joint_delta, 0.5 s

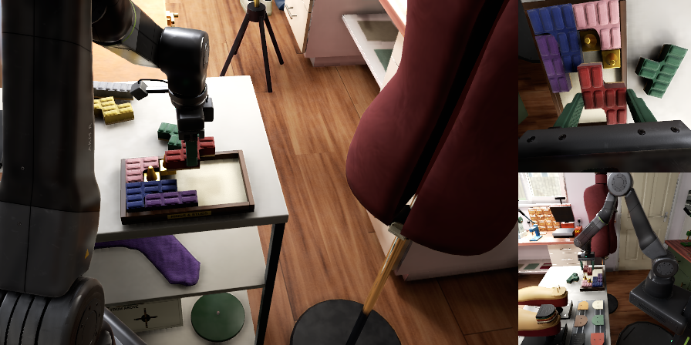R joints -31 40 93 0 47 -108, 495 181 86, 0 0 -100, 66 75 0, 65. Torso joints 452. Base. Camera -17 -338 798, 57 38 -73, 62 -78 7

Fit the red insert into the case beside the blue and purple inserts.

R498522500500479497499 B500500500
